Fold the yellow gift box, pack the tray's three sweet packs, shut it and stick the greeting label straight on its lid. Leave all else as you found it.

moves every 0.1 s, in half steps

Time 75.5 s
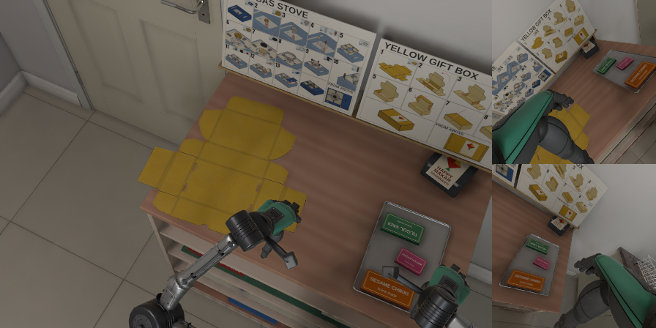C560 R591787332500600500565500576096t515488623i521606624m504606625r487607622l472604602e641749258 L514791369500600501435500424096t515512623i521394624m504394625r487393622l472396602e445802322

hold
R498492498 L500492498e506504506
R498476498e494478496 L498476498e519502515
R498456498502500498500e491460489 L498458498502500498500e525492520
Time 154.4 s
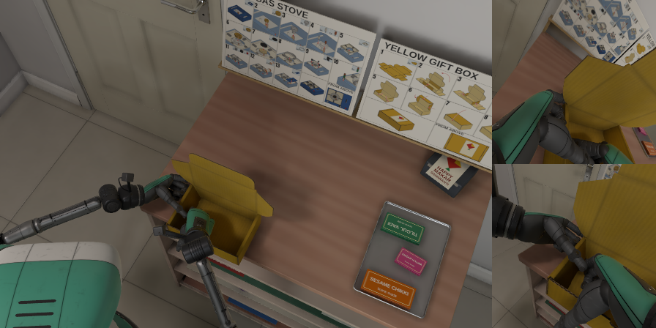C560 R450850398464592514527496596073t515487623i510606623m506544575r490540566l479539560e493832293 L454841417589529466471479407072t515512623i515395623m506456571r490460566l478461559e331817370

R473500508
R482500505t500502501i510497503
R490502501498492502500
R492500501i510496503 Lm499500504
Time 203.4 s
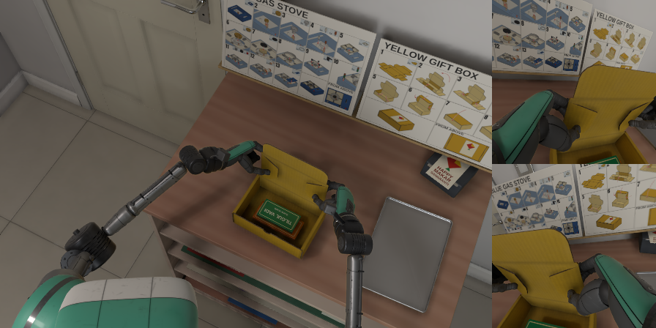C560 R540821409439564547557494582002t513540622i523558624m506558623r490541557l478541552e547817285 L507824429571564471456507410003t514459621i523441623m506441623r490458557l478459551e398813370

Rt500504499i500498499m500496499r500501499 Li500503500r500499499
Rt500505499i500497500m500496499r500501499 Lt501496499r500499499
Ri500498500r500502499 L500500498498500500500t501495499m500504499
Rt501508497i500497499 Lt501494498i500503499
Rt501510497i499496499m499495498 Lt501492498i500504499m499505499
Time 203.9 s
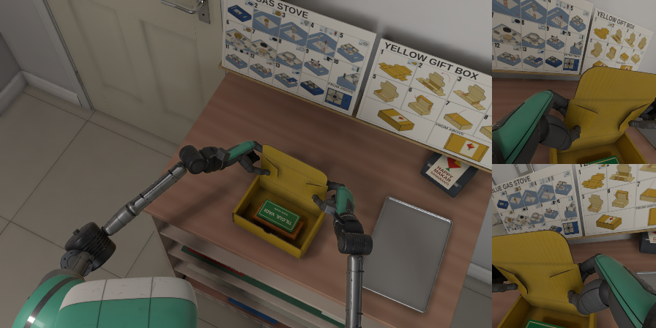C560 R540821409439564547557494582002t512540622i523557624m506557623r490543556l478542551e547817285 L507824429571564470457506410003t514460622i523442624m507442624r490457556l478458551e398813370

R498500498500496500500t502511496 L500498498502502500500t502489496i499505498m499507497
R496500496502486498500t502512496i499495499m500493497 L498500496504514498500i499506498
R494502494506472496500i499494498m500492497 L497502492504528496500t502488496i499507498m500508497
R495502492510466497500t501506498i500496499m500495498 L497502490509534493500t501494498i500504499m500505498
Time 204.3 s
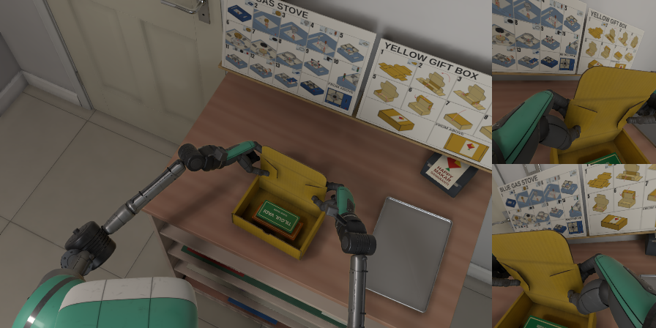C560 R540821408436564542549492587002t513540622i523557624m506556623r490543556l478542551e547816285 L506824429568564465449508415002t514459622i523442624m506443624r490457556l478458551e399812370

R493502489512466497500t500507498 L497502488511534491500t501492498
R491504487518468495500t500510496m500496498 L495504486513532487500t501489496i499505498
R489506487523470494500t500513495i499494498m500495498 L493506483515530483500t501487495i499506498m500504498
R489510485526476494500t500514495 L493508481520526477500t501486494m500504498
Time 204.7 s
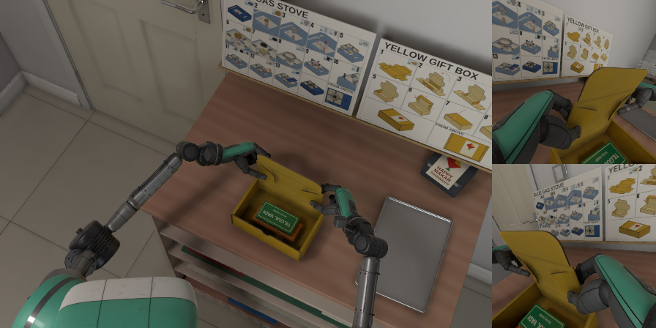C560 R538822406430562535528479594002t513539623i523557625m506555622r490543556l478542551e547816286 L505825426565562456432520429002t515460623i523442624m506444623r490457556l478458551e401812370

R489512485528480494500t500515495i499493498 L493510481520522475500t501485495i499508498m500505499
R487514485532482496500 L493512481520516473500t500485494
R487516485534486496500t499515494 L493516481520512471500
R487518485534490496500 L495518482520510469500
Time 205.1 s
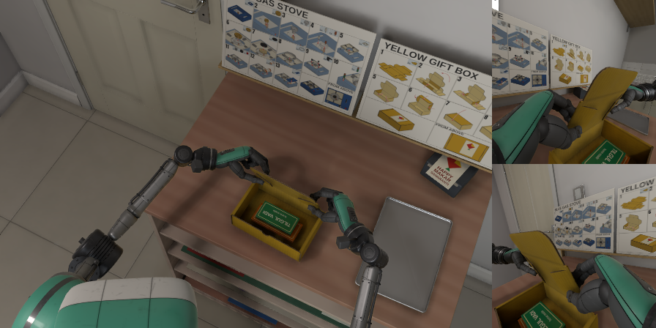C560 R537823403428556540517458589003t514539623i524558625m506555622r490543556l478542551e542821284 L503826423570556456430542442002t516461623i523442625m506445623r490457556l478458551e403817366

R487520487534492496500 L495520482520508469500
R489522489536494497500 L497520484518504469500
R489522489536496499500 L497520484518502467500
R489524491536498499500t497514494i499491497m499496499 L499522486520502467500t497485494m500503499
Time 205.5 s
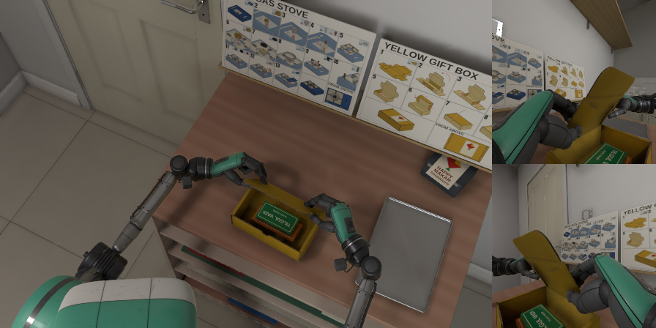C560 R535825400427546551513436576002t514539623i524559625m506555622r490543556l478542551e534827283 L502829420580545461440564451002t516460623i523441625m506445624r490457556l478458551e406823359

R490522493534498498500 L501520488520502471500t498489496i499507498m500502499
R492518497522498498500 L502516494519510491500t499496499i500502499m500501500
L502506498519520511500t500501500i500499500m499500500
L500500502522524526500t500501500m500499500
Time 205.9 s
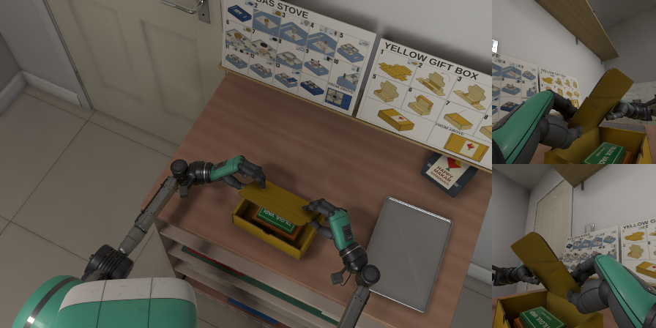C560 R535827399428538558512424564002t514539623i524558625m506555623r490543556l478542551e529829284 L501831419581544461443574464004t516462624i524440625m506444624r490457556l478458551e409821360

L498500504522526528500i500501500m500500499
Rt496513495 L496500506522524528500i500501500m500499500
R498502502500500500500 L496498506522524528500t499501499i500499499m500498500
L496498506522524528500t499508500i499493499m500491501r500502502l500501502
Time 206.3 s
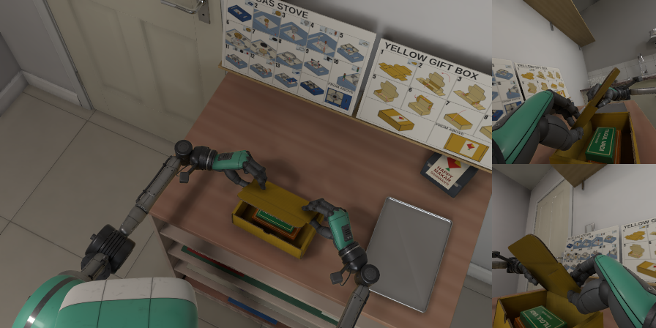C560 R534827399428538558512425564002t513539623i524558625m506555623r490543556l478542551e528830284 L500831420564563457426566487011t517465624i524437626m506442624r490457556l478458551e411812369

R498502500 L496496506522524528500t499504500i499499499m500496501r500503503l501502503
L498494506522522526500t498508500i499495499m500493501r500501506l501502505
L497488508520518525500t498506499r500500504
R496506498500498498500 L489470515511498521500t498511499i500492499m500491500r500500503e483478517
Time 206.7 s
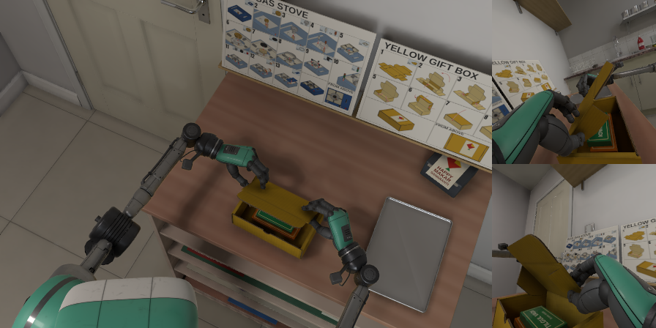C560 R534827399428538558512424564002t513540623i524558625m506556623r490543556l478542551e528830284 L499831421544580459414551508028t515475624i523430625m506434625r490459561l479461556e416801375

R494512496500498496500 L481450521503476514500t499514499i500489500m500487500r500500502l500500502
R493516491500500494500 L477440516497462510500t501514500i500486500m500484500r500500502
R493518491502500494500 L483438509495460510500t501510501i500490501m500487500r500500502l500500502
R492520493m500494498 L501450490495460510500r500500502l500500502
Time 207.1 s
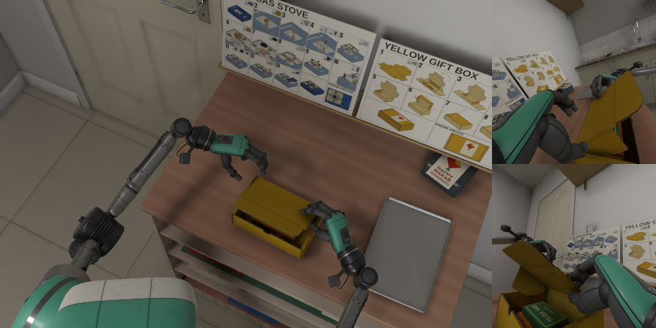C560 R534829398429540559510423563002t512540623i524557625m506557623r490543556l478542551e528830283 L495819425544584468410543489059t515491624i523415625m506417625r490460564l478461558e404804376

R492520493500500496500 L518466469497460510500r500500502
R492520493500500494500 L529484454497460510500
R492518493i498495498m500492497 L534494448495460510500m500499500r500500501
R494514496500498498500 L534500448495460510500
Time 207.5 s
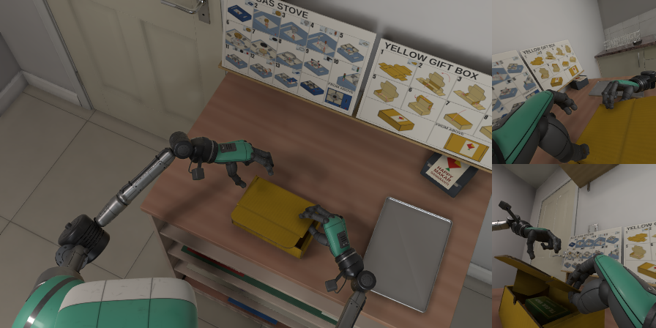C560 R533832396431541559508422562002t510539623i524555625m506558624r490543556l478542551e526831282 L500815418545587480414536463064t515493624i523413626m506414625r490460566l478461559e395809373

L534500448495458510500
L534498448497458510500
L532500448497460510500
L532500448497460510500
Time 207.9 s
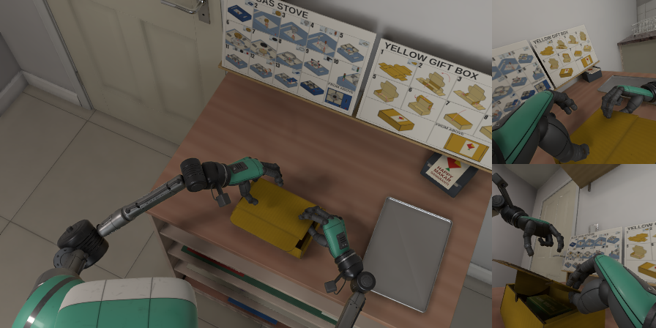C560 R533833396431541559507422562003t510539623i523555624m507559624r490543556l478542551e526831282 L507815408543590491426530440064t515493624i523413626m506414625r490460566l478461559e395812370

Rt501513495m499489495 L532500448497458510500
L532498448497458510500
L530498448497460510500
L530498448497460510500
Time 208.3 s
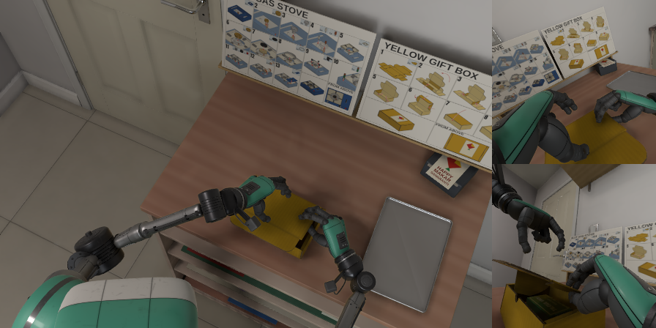C560 R532833396430541559507422562003t510539623i523555624m506559624r490543556l478542551e526831282 L513815397538592501444524421064t515493624i523413626m506414625r490460566l478461559e405815367

L528498450497462510500e567496489
L518498467499474508500e544490497
Rt502513495i500497499
hold
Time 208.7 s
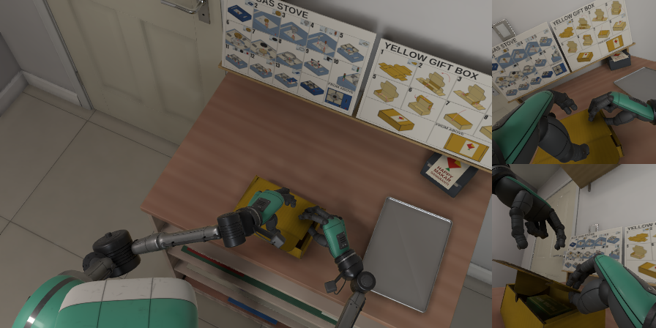C560 R532833396430541559507422562003t510539623i523555624m506559624r490543556l478542551e526831282 L517815390533594507459522411064t515493624i523413626m506414625r490460566l478461559e415814366

L498500502
L498502500
L494520494500498500500
L489538487500496498500
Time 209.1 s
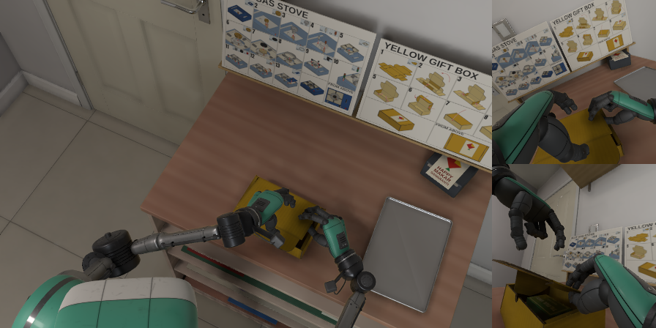C560 R532833396430541559507422562003t510539623i524555624m507559624r490543556l478542551e526831282 L516816390533594508459521411064t515493624i523413626m506414625r490460566l478461559e414815365

Rt503514495m499488495 L487550483508496499500
L489550483518496497500
L497546488526496498500
L500542496528496496500
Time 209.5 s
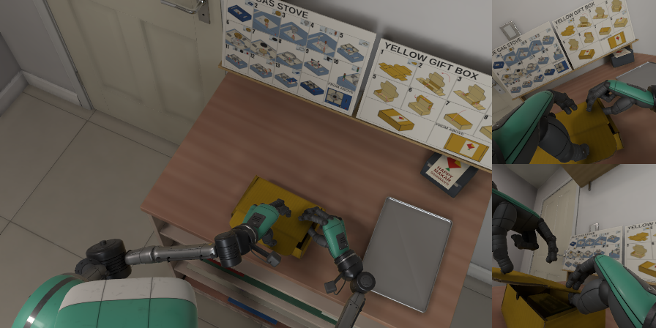C560 R532834396430541559507422562003t509537623i523553624m506558624r490543556l478542551e526831282 L514825387534592518462532413064t515493624i523413626m506414625r490460566l478461559e409820362

R500494502t505516494i499496498m499490495 L507536509530496496500
R502492502t505511497i499500500m499493497 L513530517530496496500
R504488502t505509498i500502501m499494497 L514514523524496498500e502498502
R504486502t506511496i500502500m500492496 L514498525516496497500t500494500e507492509
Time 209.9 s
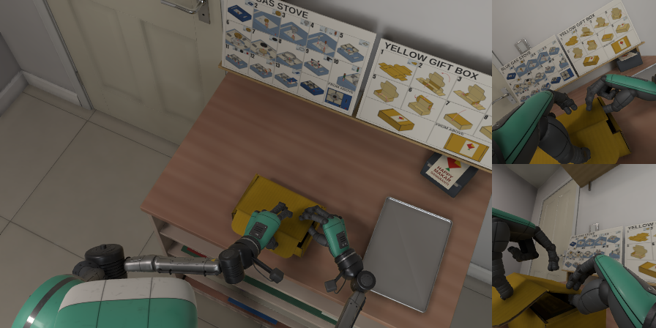C560 R533833397430541559507422562004t508536624i522553624m506558624r490543556l478542551e526831282 L516830389535586536464548420070t515499624i523413626m506414625r490460566l478461559e408821360

R502484502t507514495i500499499 L514488529508498499500t500492500
R502486502t507516494i500497498m500490495 L516488531500500500500t501490501
R500486502t508518494 L517490537490502501500t501489501
R500488502m498489495 L517492537484502501500t502488501
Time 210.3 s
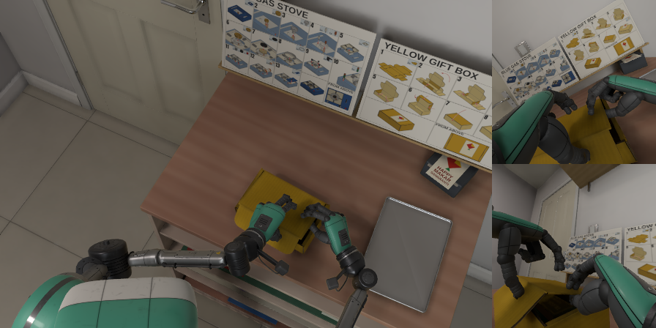C560 R533831397431541559507422562002t507537623i523551622m507558624r490543556l478542551e527830283 L519828395535587535464547420071t513500624i523413626m506414625r490460566l478461559e411819363

Rt510517494 L512496529488502499500t503485501
Rt512517495 Lt504483501
L501502508500500498500t505482500
L502502506t505480500
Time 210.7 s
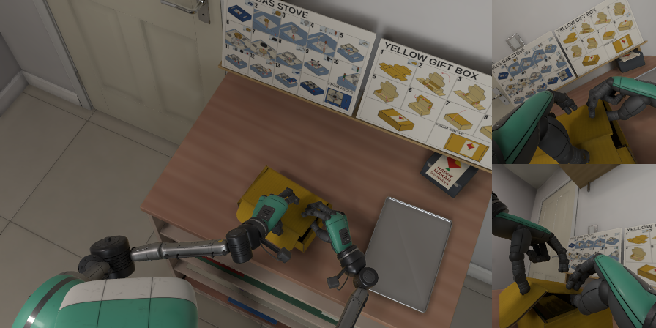C560 R534830398431541559507422562002t505537623i523551622m505558624r490543556l478542551e527830283 L520827397535589529462541417072t512500624i523413626m506414625r490460566l478461559e412818364

R496496498t514517494 Lt506479500
L504502506t506479500
Lt507479500
Rt514516494i499499500m500488494 Lt507478500
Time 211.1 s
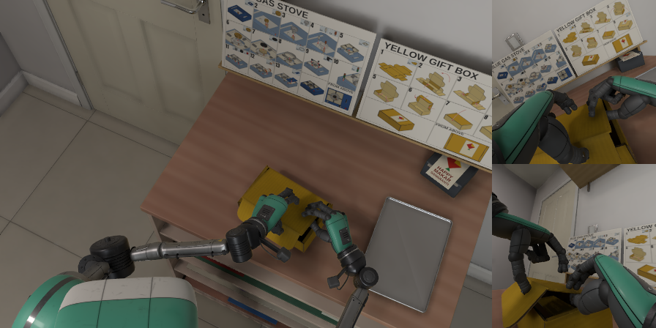C560 R534830398431541559507422562002t507538623i523551622m505559625r490543556l478542551e527830283 L520827397535589528462541417068t513497624i523413626m506414625r490460566l478461559e412817364

Lt507478499
Lt507479499
Lt507482499
hold
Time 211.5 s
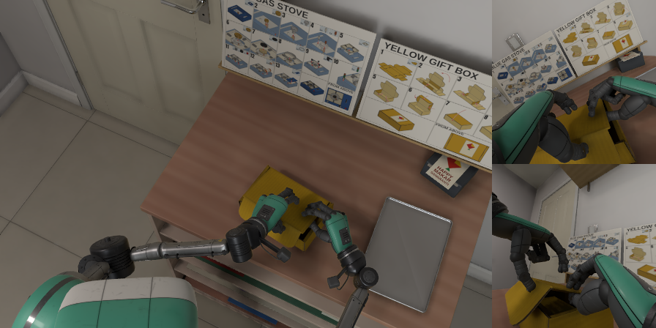C560 R534830398431541559507422562002t509538623i522552623m505558624r490543556l478542551e527830283 L520827397535589529462541417062t515490624i523413626m506414625r490460566l478461559e412817364

hold
Rt512516495i500497499 Lt506485499
hold
L504502504t506486499
L500502496506508496500
L497500484510518497500t507487500
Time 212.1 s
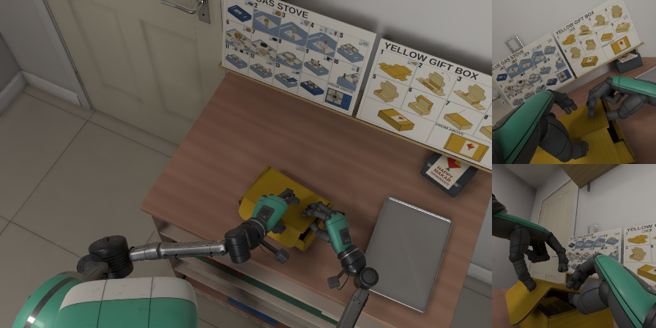C560 R534830398431541559507422562003t510537623i522552623m506558624r490543556l478542551e528830283 L520827396536588529459543419059t516487624i523413626m506414625r490460566l478461559e411818364

R494504498t512517494i499497499 L494504476514526495500t506489500
R494514498 L492506473514528495500t505493500
R496518500 L491518479517518493500t503497500
R498516500 L495528488519506493500t501503500e473512490
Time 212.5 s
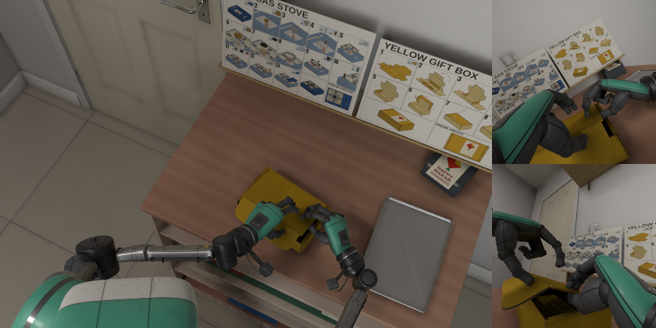C560 R533833398430541559507422562003t511536624i522551623m506557624r490543556l478542551e527830283 L518829392544584532450552431049t520478624i523413626m506414625r490460566l478461559e402819364

R498508500 L500530498521498491500t500507501
L506524504523496490500t499510501
L509520509521494491500t498512501
L511518513519494491500t498513500
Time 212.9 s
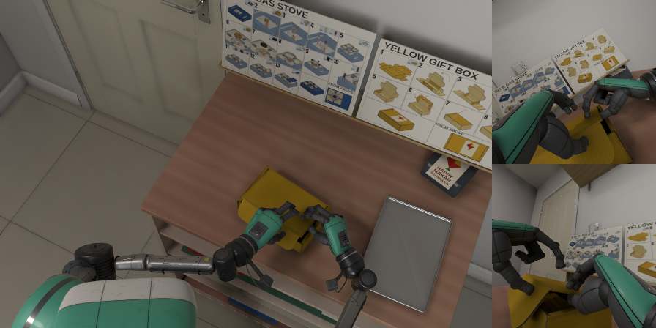C560 R533834397430541559507422562003t511536624i522551623m506558624r490543556l478542551e527830284 L519831392547576545454565439056t518485625i523413626m506414625r490460566l478461559e401822361

L511516517517496493500t497514500
L509510517514496495500t497510500
L505504512t497505500
L501504508504498498500t497502500
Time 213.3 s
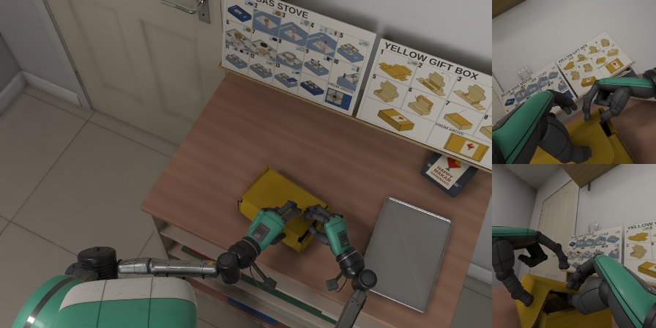C560 R533834398430541559507422562003t511536624i522551623m506558624r490543556l478542551e526830284 L521832394549571551457570443069t517497624i523413626m506414625r490460566l478461559e402823359

Lt497500500
Lt496498500
Lt496497500
L496514502t496497500
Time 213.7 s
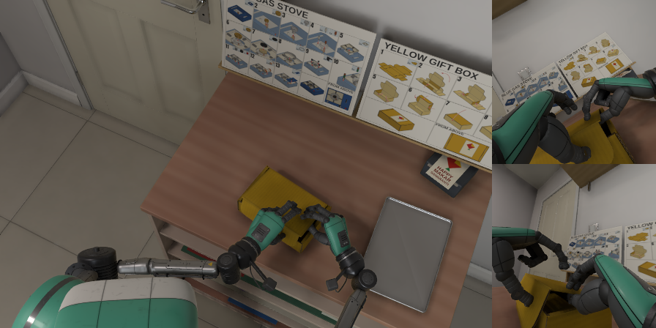C560 R533834398430541559507422562003t511536624i522551623m506558624r490543556l478542551e526830284 L521832394549571551457570443068t516497624i523413626m506414625r490460566l478461559e402823359

L492524495t496496500
R500498500 L494516498t497496500
R500494500 L500496506
R502490502 L505480512t499497500
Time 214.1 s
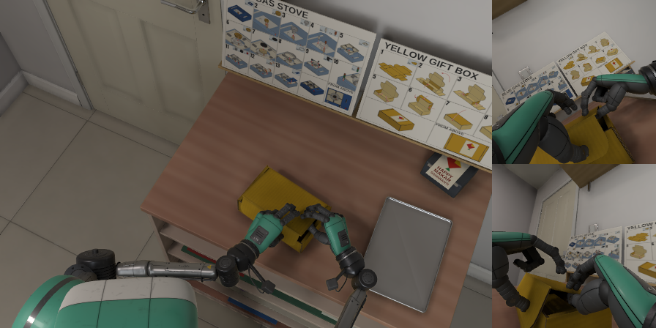C560 R533833398430540559507422562003t511536624i522551623m506558624r490543556l478542551e527830284 L520834393549571551457570443065t513494624i523413626m506414625r490460566l478461559e401824358

R502486502 L507474515t500497500
R504484502 L507470515e509486515
R504482504 L507468515t501496500e509486517
R504482504 L507470515
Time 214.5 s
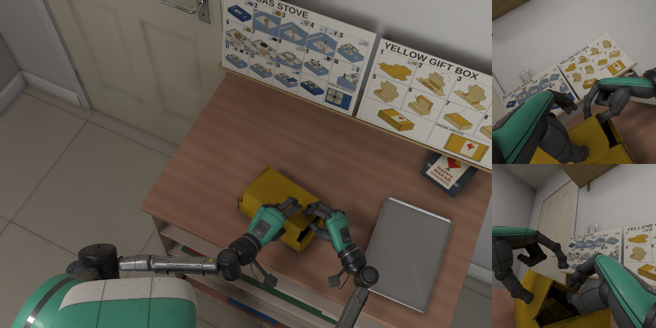C560 R534830399430541559507422562002t513537624i522553623m505556623r490543556l478542551e528830284 L521828395549571551457570443066t514495624i523413626m506414625r490460566l478461559e403822361

R504482504i499494498m500492496 L509472515t501495500
R504484504 L511476515
R502486504e510494499 L511480515t501495501
R500490504t506517494i499493497m500495497 L509488515t502495501
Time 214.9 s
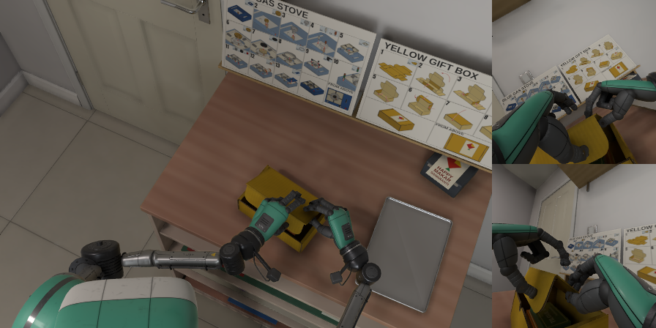C560 R535827400430541559507422563002t515537624i522554624m506554623r490543556l478542551e529829285 L523824397549571551457570443066t513494624i523413626m506414625r490460566l478461559e405820362

R500494502 L509494515t502494501
Rt504517494
L503498508t502494500
Lt502495500
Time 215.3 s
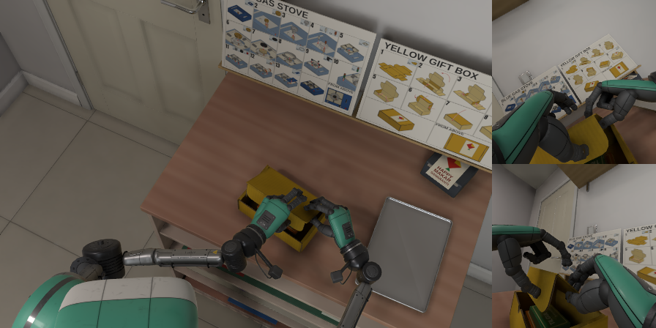C560 R535827400430541559507422563002t515537624i522554624m506554622r490543556l478542551e530828285 L524824399548571551457570443064t514493624i523413626m506414625r490460566l478461559e406820363

Lt503495500
Rt503514495i499493497m499497498
R498496498495496492500t501506498i500497499m500499499 L502498504500500498500
R500496496489488481500t500499500i500501500m500501500 L500498504498498496500
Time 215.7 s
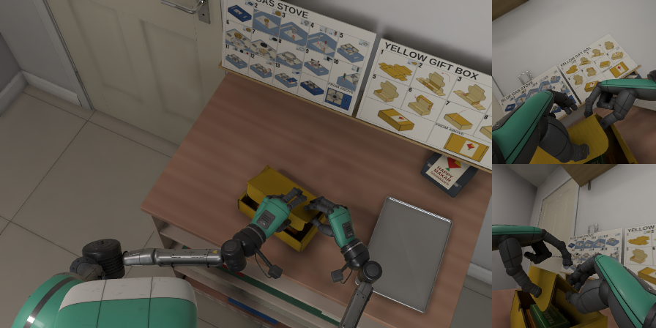C560 R535827400431545557504424564003t514536624i523554624m506554622r490543556l478542551e530828285 L524824399549571551458570443064t515493624i523413626m506414625r490460566l478461559e406820363

R500496496484484475500i500501500 L500498504498498494500
R502496496484484475500 L500498504498498494500
R502496496484484475500t500501500m500501500 L500498504498498496500
R504496494484484473500t500501499i500500499 L500498504498498496500
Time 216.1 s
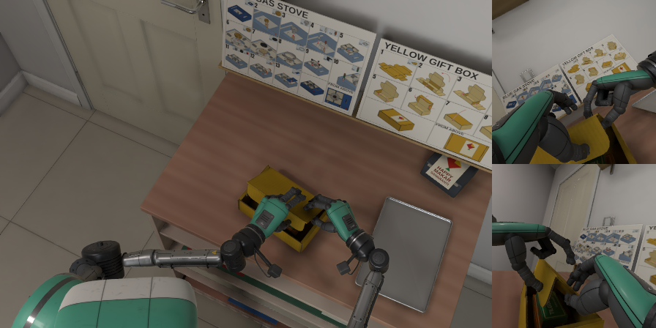C560 R536826399434562543483432571010t515532625i523558625m506556623r490543556l478542551e538823287 L524824399550570550460570441064t516493624i523413626m506414625r490460566l478461559e406820362

R504496494482484473500t501494499i500506500m500508501r500499502l500499501 L502498504498498496500
R506496494482484473500t501499499i500502500m500505501
R506496496482484475500t501495499i500507500m500510501r500497504l501498505 Lt500495500
R504496496484484475500i500505500m500505501r500498506
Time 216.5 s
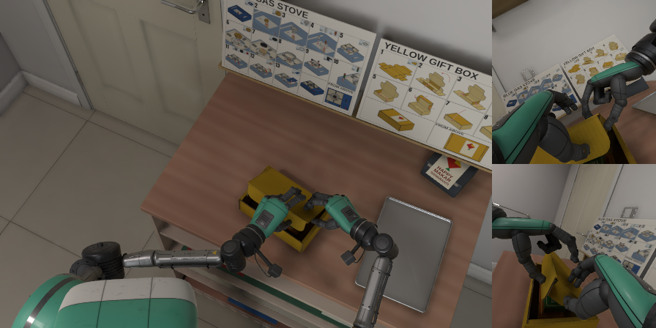C560 R537826398443577528464446576024t515527624i523568625m506565624r490541559l478540554e544816291 L524824399551570550462571440064t516493624i523413626m506414625r490460566l478461559e406821361

R499504490484488473500t500491499i500510499m500509501r500500504 L500510504502496504500
R491514481486492469500t500497501i501506500m500503501r500500503l500500502 L498526504501490508500
R489520479486496467500t500494501i501509500m500507501r500500502l500500502 L496532502497492510500t499495500
R491518483486496467500t500497501i501506500 L492526501491498507500
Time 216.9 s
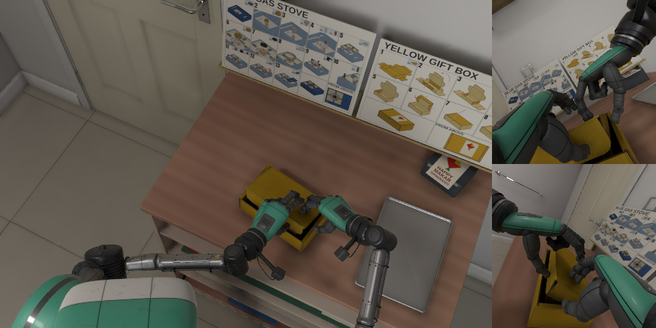C560 R537829394460590517450463579041t515520624i524578625m506575625r490541563l478539557e548812290 L523829399545573551460568438065t516493624i523413626m506414625r490460566l478461559e407822360

R493518487486496467500t500495500i500506500m501506500r500500502l500500502 L480510499e481496507
R491522489486496467500t500498500i500498500m501503500 L464496496
R493524489486496467500t500495500i500499501m501506500r500500502 L447476506t499494500
R495522492486496467500t500497500i500498500m501503500 L434458521t499497500
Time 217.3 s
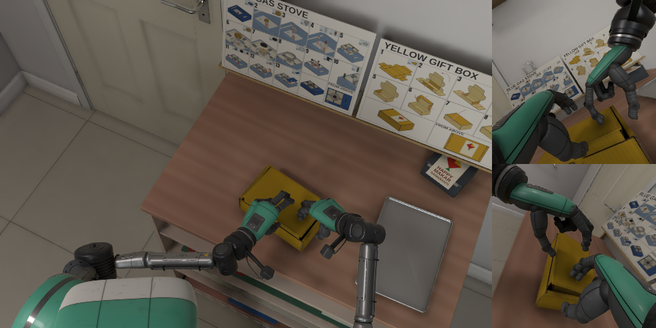C560 R536834392482598507442483580050t515516625i524580626m506581625r490541566l478539559e550810290 L515827399545574550460566437059t515488624i523413626m506414625r490460566l478461559e401821361

R494518494488496469500t500494500i500503500m501506500 L448460522t500503500
R496518494488498469500t500498500i500501500m500502500 L475480510t500504500
R500516496492498477500t500494500i500505500m500506500 Lt500504500
R502516494m500505500 L502500500500500502500
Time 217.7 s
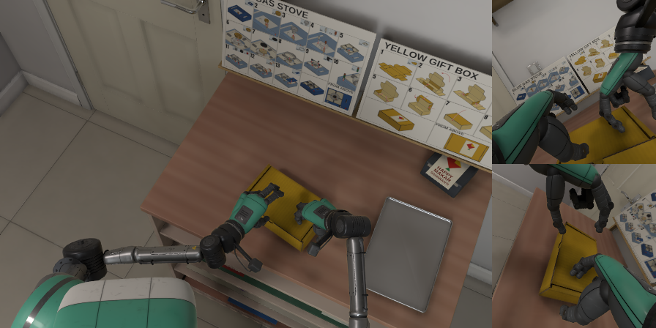C560 R536836391500600502439499579059t515511625i524583625m507586624r490541566l478539559e551807292 L510823401545574550460566437063t515492624i523413626m506414625r490460566l478461559e395820363

R504518494i500504500
hold
R502518500i500502500m500501501
Rm500500502
hold
Ri500502501m500499502
hold
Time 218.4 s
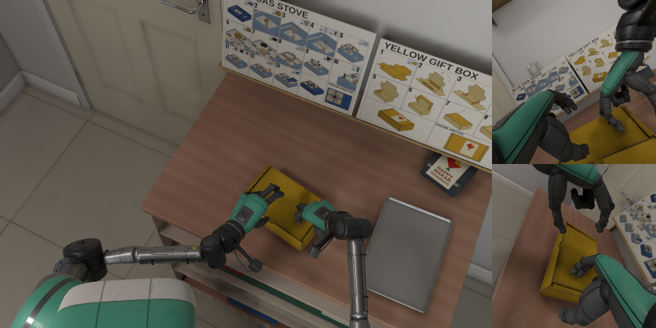C560 R536836390499600503439497579063t515508625i524584625m507587624r490541566l478539559e551807291 L510823401544575549459566437063t515492624i523413626m506414625r490460566l478461559e395820363

L504500504
Ri500503500m499499502
Rm499498502
hold
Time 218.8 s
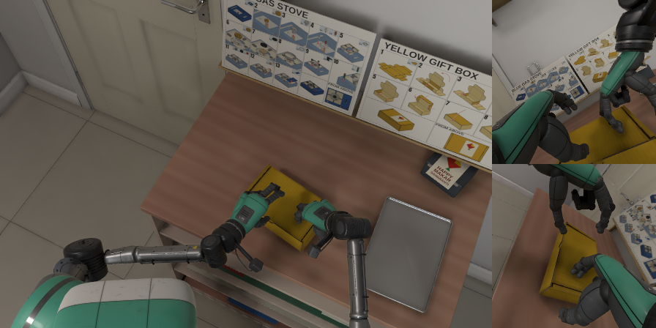C560 R536836390499600503439497579063t515508625i524586626m506586625r490541566l478539559e551807291 L510823401544575549459566437063t515492624i523413626m506414625r490460566l478461559e395820363

hold
R511492491504514498500t500504500i500497500m500496501 L487488515t500505500i500496500m500496500
R519464481514526497500t500510500i500491500m500490501e524498450 L472474526t500511500i500490500m500490500e471480518
R521438479522532498500t500511500i500489500m500488500 L462462531t500515500i500486500m500485500
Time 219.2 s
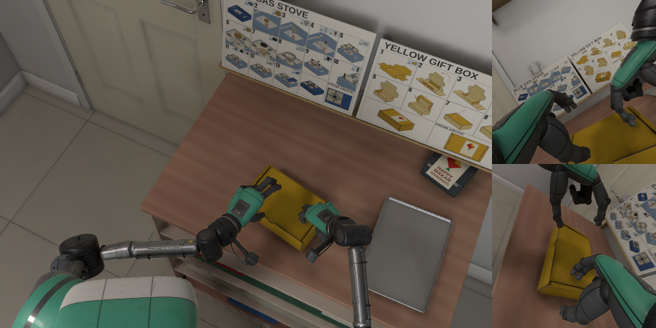C560 R539831389501600510448493585051t515514625i524581626m506579626r490541566l478539559e553808286 L507820405544575549459566437079t515500625i523406626m506406625r490460566l478461559e392818365

R517426479524532498500t500511500i500489500m500487500 L460460527t500515498i500486499m500485500
R515428479526530500500t500510500i500488500m500494500 L460462527i500491498m500490500
R515434481524528500500t500508500i500494500m500494500 L462466527i500496499
R511460489516518499500t500503500i500494500m500495500 L477478518
